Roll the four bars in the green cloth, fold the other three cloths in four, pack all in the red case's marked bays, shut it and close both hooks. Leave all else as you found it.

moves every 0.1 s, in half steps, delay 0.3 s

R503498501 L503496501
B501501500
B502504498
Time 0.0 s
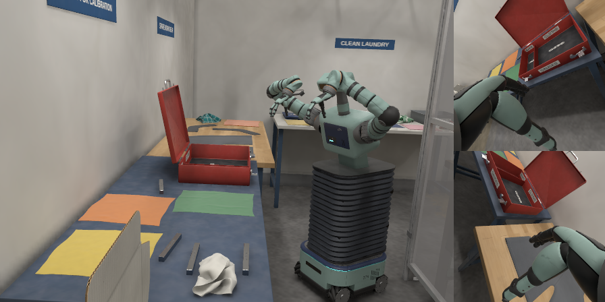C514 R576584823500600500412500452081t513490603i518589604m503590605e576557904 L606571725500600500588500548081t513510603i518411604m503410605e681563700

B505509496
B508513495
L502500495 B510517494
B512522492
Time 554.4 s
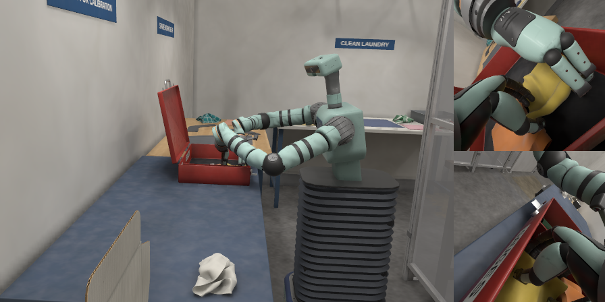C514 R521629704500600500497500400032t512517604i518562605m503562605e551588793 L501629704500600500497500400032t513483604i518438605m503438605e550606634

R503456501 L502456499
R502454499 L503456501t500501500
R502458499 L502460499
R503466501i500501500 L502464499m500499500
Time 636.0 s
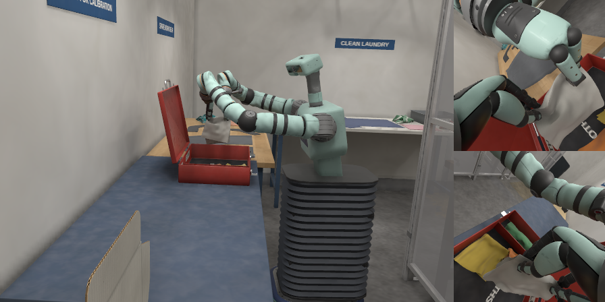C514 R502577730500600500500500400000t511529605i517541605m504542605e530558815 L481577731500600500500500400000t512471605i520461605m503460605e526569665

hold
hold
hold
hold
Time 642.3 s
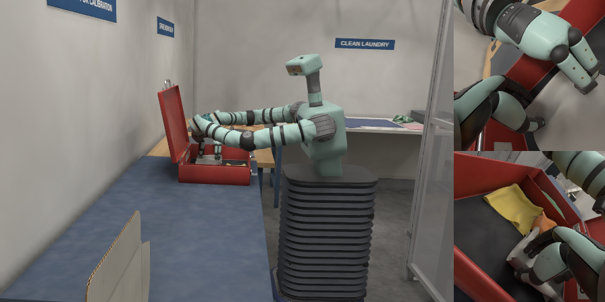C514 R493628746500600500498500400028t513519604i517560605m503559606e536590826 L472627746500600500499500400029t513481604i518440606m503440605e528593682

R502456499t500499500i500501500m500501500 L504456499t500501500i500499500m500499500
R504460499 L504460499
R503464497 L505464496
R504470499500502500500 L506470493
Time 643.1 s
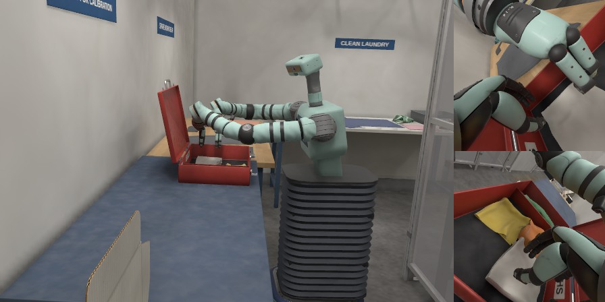C514 R493612746500600500497500400030t512518604i518561605m503561605e534581826 L472612745500600500499500400030t513482604i518439606m503439605e527586681

R508480503500518500500t500498500i500501500m500501500 L513480462502482499500t500502500i500499500m500499500
R509480505500522500500i500501500 L515480457500480500500t500501500
R509480507500522500500i500502500m500502500 L516482455499478498500t500502500i500498500m500498500
R509482507500524500500m500501500 L515482451499476498500
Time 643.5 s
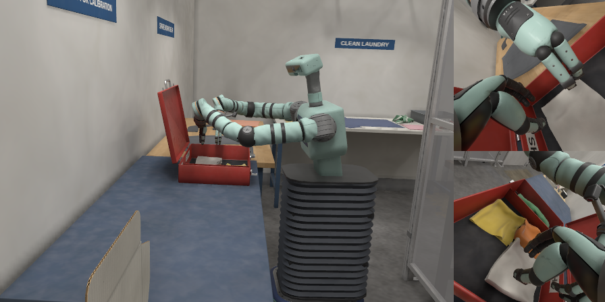C514 R494609747500600500490500401032t512517604i518562605m503562605e535578828 L473609741500600500508500400032t513483604i518438606m503438605e526587673

R509484507500526500500t500498500i500502500m500502500e510478515 L516482448500474500500t500502500i500498500m500498500
R509484507500528500500 L517484446500474500500
R510482509500528500500i500501500 L518484443502472499500t500502500m500499500
R510484509500528500500i500501500m500501500 L518484443501472497500i500499500
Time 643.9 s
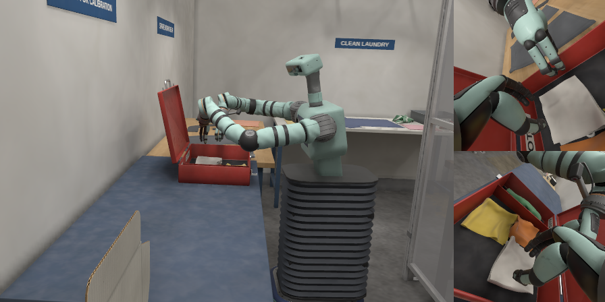C514 R495605748500600500470500405036t512516604i518564605m503564605e537574832 L476604730500600500527500404036t512485604i518436606m503436605e528588661

R509486507500528500500t501498500i500501500m500501500 L517484446499472498500i500499500m500499500
R509486507500528500500i500501500 L517486446499472498500i500499500
R510486509500526500500i500502500m500502500 L516486448500474500500t500501500i500498500m500498500
R510486509500526500500i500501500 L515488451500476500500
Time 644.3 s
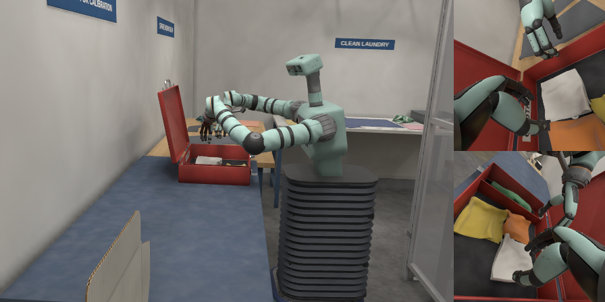C514 R497602750500600500450500413038t512514604i518565605m503565605e540569836 L480602718500600500547500412039t512487604i518435606m503435605e531588647

R509486507500524500500t500499500i500501500 L516488453499476498500t500502500
R507488506500522500500i500501500 L515488457499478498500
R507490506500520500500t500499500 L513490462500480500500i500499500m500499500
R507490506500516500500 L509490468500484500500
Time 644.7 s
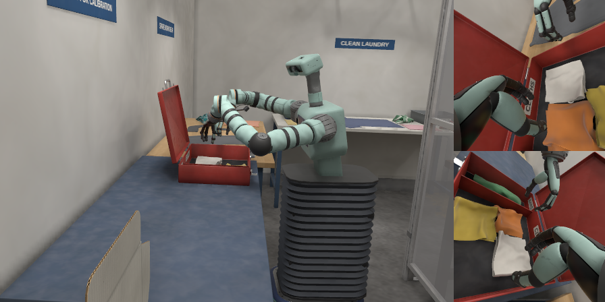C514 R499599752500600500433500425042t513513604i518566605m503567605e542564838 L483599706500600500564501423041t512487604i518433606m503433605e536587635

R506490504500512500500 L509490475499488498500
L507492486499492498500
R503496501500502500500
hold
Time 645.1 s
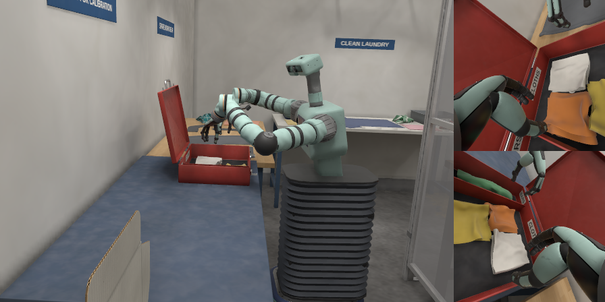C514 R500598753500600499424500435043t513512604i518567605m503567605e543561838 L485598698500600500574500433044t512489604i518433606m503432605e541584628

hold
hold
hold
hold
L501498502
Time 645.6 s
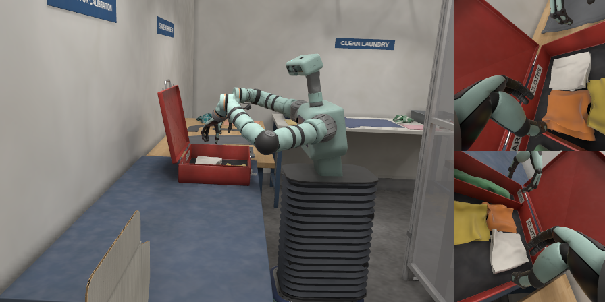C514 R500597754500600499422500437043t513512604i518567605m503567605e544560838 L486597697501600500576500435044t512489604i518432606m503432605e541583627

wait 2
L502496499
hold
R501498497500502500500t500499500i500501500m500501500 L503492497501498502500
R500498494500506500500 L505484491502496506500
R499500487501508502500t500498500i500501500m500501500 L509478486505494507500
R499500486501510502500 L510474483507492508500
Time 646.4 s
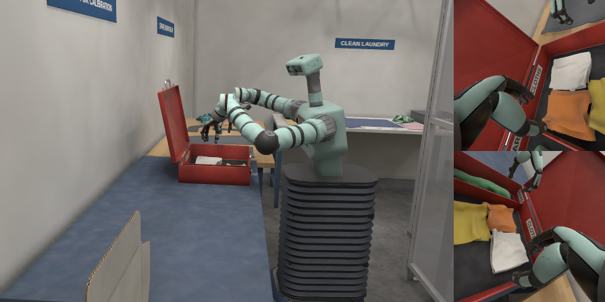C514 R500597754500600499423500437043t513512604i518567605m503567605e544560838 L485597697501600500576500435044t512489604i518432606m503432605e541583627

R498498484500514500500i500501500m500502500 L511470478508490510500i500501500m500501500
R497500482500514500500 L512466476506490510500
R494500481500514500500t500498500i500502500 L514464475506488510500t500499500
R494500481500516500500 L514464475509488512500
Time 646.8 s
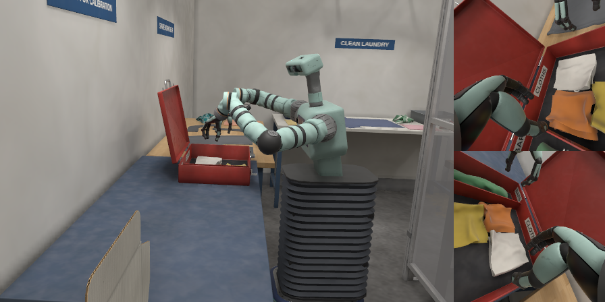C514 R499598751500600500419499441045t513510604i518568605m503568605e542560836 L486593695496600504579506438044t512489604i518432606m503432605e544582623

R496502480500518500500i500502500m500501500 L514462475509488512500
R496502478501518502500 L514460475507486512500
R494500479501516502500t500498500i500502500m500502500 L512458476508486514500i500501500m500501500
R494500479500516500500i500501500 L513460478508488514500e519498484
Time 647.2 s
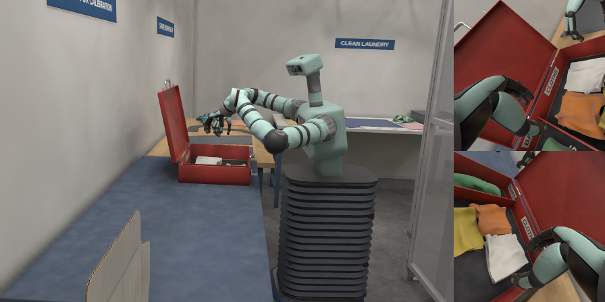C514 R497599747500600500413500451048t513509604i518570605m503570605e538558831 L488586690487599509583516446043t512488604i518433606m503433605e549580617

R493502477500516500500i500501500 L512462482508488514500t501497500i500502500
R493504477500516500500i500501500 L509462486506486515500t500499500i500501500
R494504479501514502500t500499500m500501500 L508462488507488517500
R494502479499512503500 L508462493507490517500
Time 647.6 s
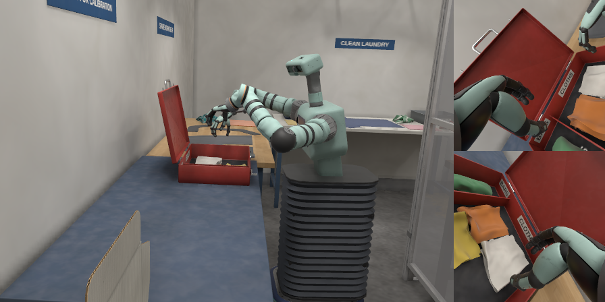C514 R496599742500600500407500463051t513507604i518571605m503571605e535557824 L490578684476596513585528456042t512488604i518434606m503434605e555577613

R494504479498512501500 L507464497507490517500
R494506479500512500500 L505464502507490517500
R490508476500512500500i500501500 L502464506506488519500
R489510472500512500500 L502462510506488521500
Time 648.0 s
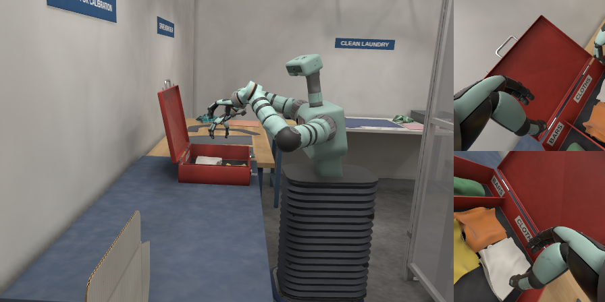C514 R494601737500600500404500473053t513506604i518572605m503572605e532556817 L491570681463592515585540466040t513487604i518435606m503434605e559576610

R491512471498512501500 L501460514507490523500
R491516471499510503500 L500460515508490525500
R490518470501510502500t500499500m500501500 L500462517506488526500
R488518470500510500500 L499462520506488526500
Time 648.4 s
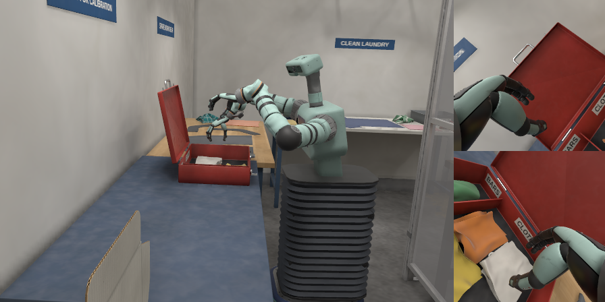C514 R491603731501600500402501483054t513506604i518573605m503572605e529556809 L491562682449585516581553475040t512487604i518435606m503434605e558574610

R488520470498510501500 L499462520506490526500
R489522472498510501500 L499464520504490526500
R490522474501510502500 L499466520503492525500
R490522476501508502500 L499468520503492523500
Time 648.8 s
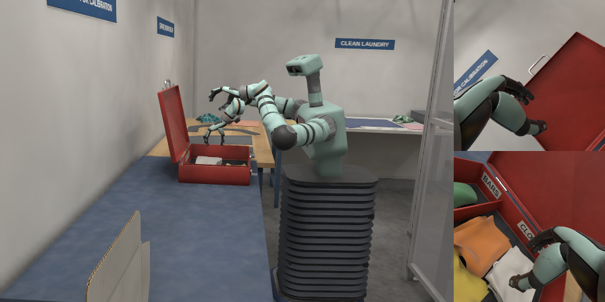C514 R488608724500600500400501491055t513506604i518573605m503573605e527557800 L490554685433573515571569485040t512487604i518435606m503434605e554575613

R494522479498506501500 L500474517501492519500
R495522483498506501500 L500478515502494516500
R496522489 L501482513501496513500
R499522492 L502486510501498508500
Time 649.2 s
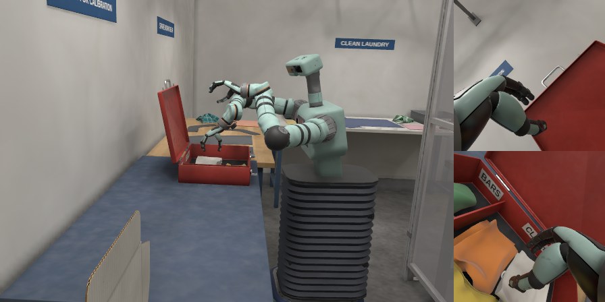C514 R485613718500600501400500498055t513505604i518573605m503573605e525560791 L489547689420559511558581492040t512487604i518435606m503434605e548577618

R500520496
R502520499500502500500 L503494503501498502500
R503524503 L503496503
R501526504
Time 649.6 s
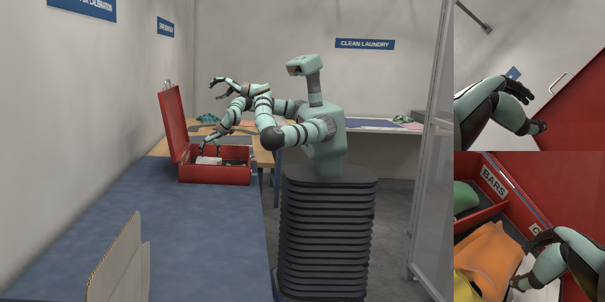C514 R484619714500600500400500501055t513505604i518573605m503573605e525564787 L488543691414551509551586495040t512487604i518435606m503434605e545578621

R503524501
R503524501
R503522503
R503516503
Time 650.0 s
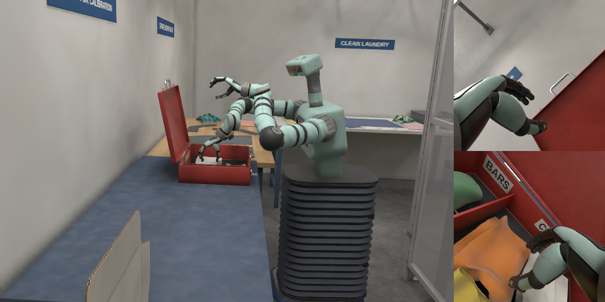C514 R484625714500600500400500502055t513505604i518573605m503573605e525567786 L488543691414550509550586495040t512487604i518435606m503434605e545578622

R503510501
hold
hold
hold
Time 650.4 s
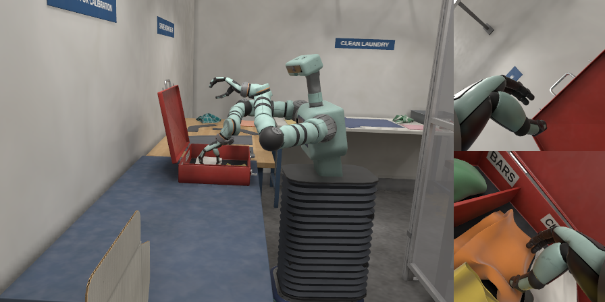C514 R484630714500600500400500502055t513505604i518573605m503573605e524571786 L488543691414550509550586495040t512487604i518435606m503434605e545578622

hold
R501496504
L502496506
R501496504
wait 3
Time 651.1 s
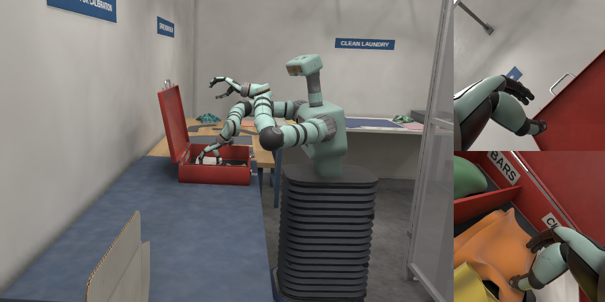C514 R484631714500600500400500502055t512505604i518573605m503573605e524571786 L488543691414550509550586495040t512487604i518435606m503434605e545578622

R502486499
R503474497
R501468493
R501466491
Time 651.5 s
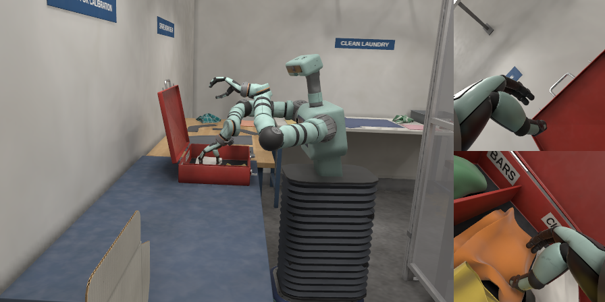C514 R484630714500600500400500502055t512505604i518573605m503573605e524571786 L488543691414550509550586495040t512487604i518435606m503434605e544578622

R502470488
R501478487
R503486480
R501492471
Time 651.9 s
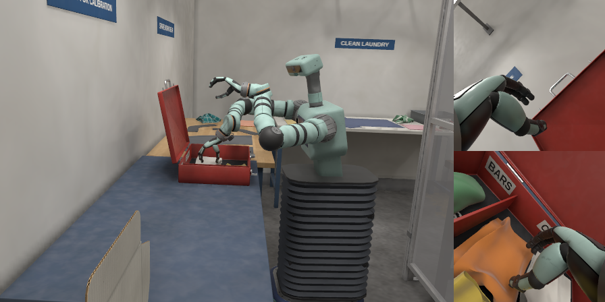C514 R483624712500600500400500502055t512505604i518573605m503573605e525568785 L488543691414550509550586495040t512487604i518435606m503434605e544578622

R499496466
R500498463
R502498467
R501498476
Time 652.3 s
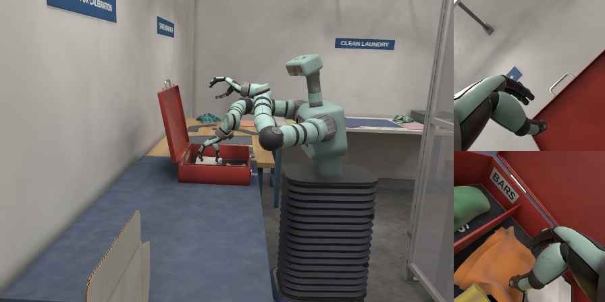C514 R483622707501600500400501502055t512505604i518573605m503573605e525567780 L488543691414550509550586495040t512487604i518435606m503434605e544578622

R501500487
R501504493
R501512497
R502518499
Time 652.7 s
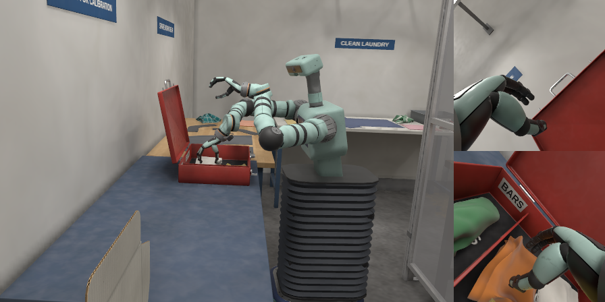C514 R483623700501600500400501502055t512505604i518573605m503573605e527568772 L488543691414550509550586495040t512487604i518435606m503434605e544578622

R502522499
R502522499
R502518499
R503512501
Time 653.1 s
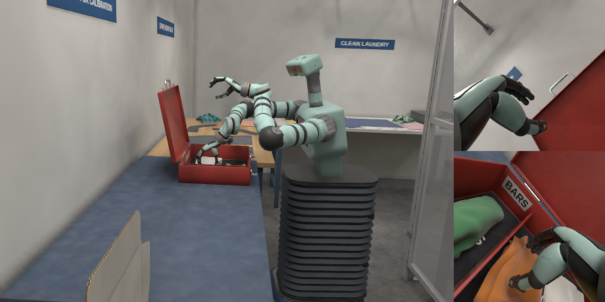C514 R483626699500600500400500502055t512505604i518573605m503573605e527570770 L488543691414550509550586495040t512487604i518435606m503434605e544578622

R503506501
hold
hold
hold
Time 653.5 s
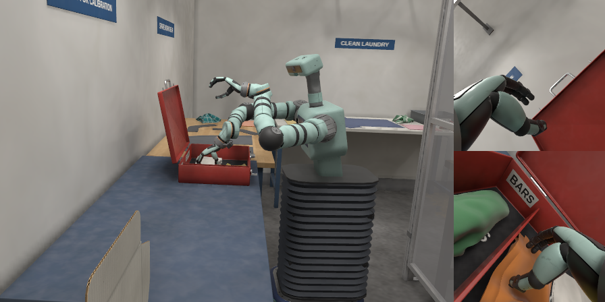C514 R483630698500600500400500502055t512505604i518573605m503573605e527573769 L488543691414550509550586495040t512487604i518435606m503434605e544578622

R503486503
R504474505
R502466506
R502462506
R504460505
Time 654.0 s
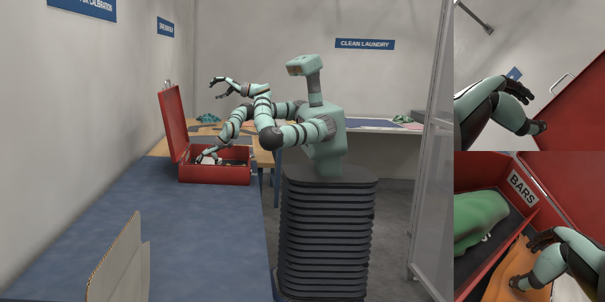C514 R483630698500600500400500502055t512505604i518573605m503573605e527573769 L488543691414550509550586495040t512487604i518435606m503434605e544578622

R507460506e501474504
R509462512500498500500
R511464517t500501500i500499500m500499500
R516464524500496500500
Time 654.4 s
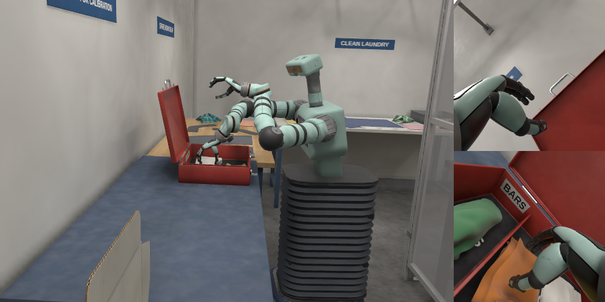C514 R483623699500600500400500502055t512505604i518573605m503573605e527569771 L488543691414550509550586495040t512487604i518435606m503434605e544578622

R522464528500492500500t500502500i500498500m500498500
R527464535500490500500t500506500i500497500
R528464538500490500500t500503500m500497500
R529466540500490500500t500504500i500497500m500498500
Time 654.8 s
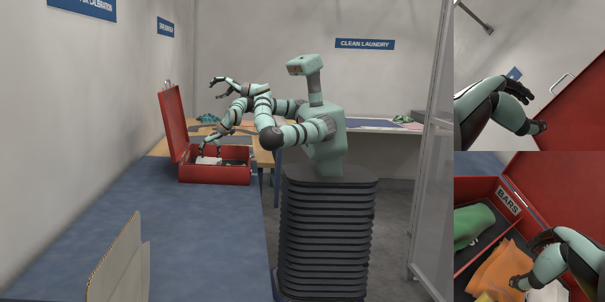C514 R485615702500600500400500500054t513506604i518572605m503573605e526563775 L488543691414550509550586495040t512487604i518435606m503434605e544578622

R529466540500490500500t500501500m500497500
R528468538501492497500t500504500i500497500m500499500
R527472536501492497500t500501500i500499500m500498500
R523476530502492499500
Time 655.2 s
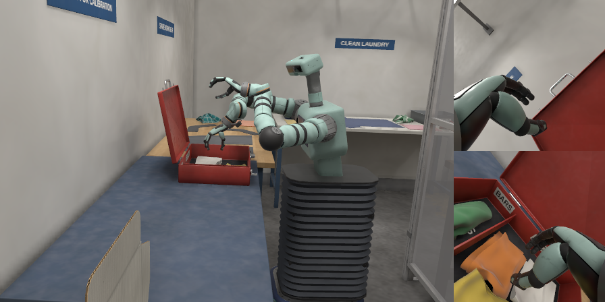C514 R490608710499600500400499492048t513510604i518570605m503570605e526558786 L488543691414550509550586495040t512487604i518435606m503434605e545578622

R519480525502494499500
R510488515t500499500
R504494505499498498500
hold
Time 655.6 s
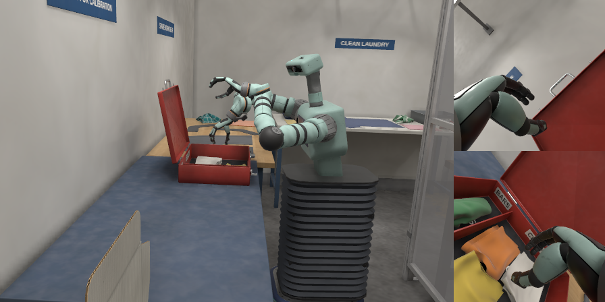C514 R496602717499600500401499486043t513512604i518568605m503568605e527554795 L488543691414550509550586495040t512487604i518435606m503434605e545578622

R503498501500500500500
hold
hold
R504494520 L493488509t500499500i500501500
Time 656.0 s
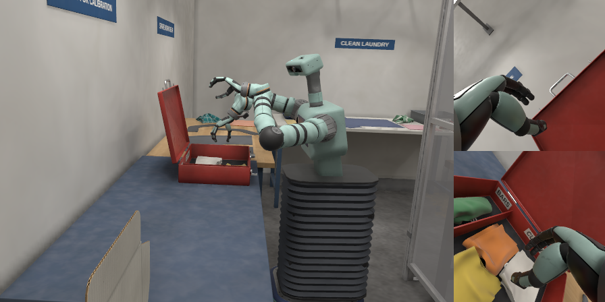C514 R497601719500600500401500484044t513511604i518568605m503568605e527553797 L488543691414550509550586495040t512487604i518435606m503434605e545578622

R507490538500498500500t500501500i500499500 L481480516499500498500m500502500
R511488554500496500500 L472472522499498496500t500496500i500503500m500501500
R512486562500496500500 L469466525498496494500t500498500i500502500m500502500
R512486566500496500500m500499500 L465462527500496494500t500498500i500503500
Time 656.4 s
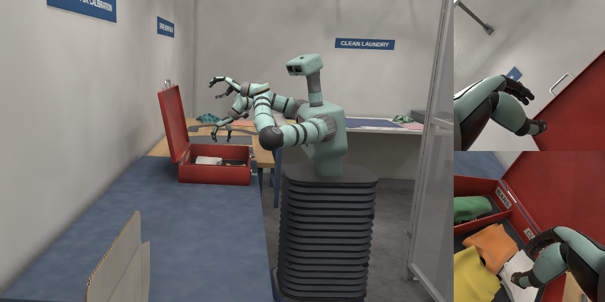C514 R497601720500600500401500484044t513511604i518568605m503568605e528553799 L487542692414550509550586495040t512487604i518435606m503434605e544577623

R513486570500494500500 L462462524500496494500t501494499i500505499m500503499
R515486574502494499500t500504500i500497500m500498500 L460464525500498494500t501500500i500502500m501500500
R515486574501496497500t500501500i500499500 L459468527500498496500t500496500i500504500m500501500
R514488572499496498500t500504500i500497500m500498500 L460476525500498496500t500500501i500499500m500501500
